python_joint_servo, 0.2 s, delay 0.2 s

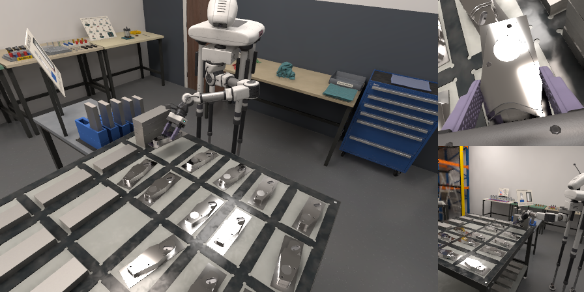R joints -60 98 95 125 126 54 -52, 782 -69 90, 67 -22 -71, -43 -90 -12, 68. Torso joints 675. Base. Camera 1751 503 820, -78 -23 -58, -32 94 6
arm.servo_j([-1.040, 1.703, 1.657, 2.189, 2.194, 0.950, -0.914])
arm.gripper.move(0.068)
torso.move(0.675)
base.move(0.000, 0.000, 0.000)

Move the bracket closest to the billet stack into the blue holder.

arm.servo_j([-0.923, 1.859, 1.606, 2.046, 1.995, 0.918, -0.582])
arm.gripper.move(0.058)
